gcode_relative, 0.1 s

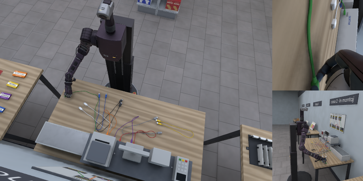R 354 -387 805, 53 -48 -70, 68 74 0, 3, tips 15 26 91, 16 46 93, 6 37 53, -8 34 48, -18 34 44. Base. Camera 806 290 2210, -43 -4 -90, -22 97 6

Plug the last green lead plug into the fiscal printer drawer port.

G91 G1 X-0.1 Y1.8 Z11.0 A0.1 B0.0 C1.0 S0.0
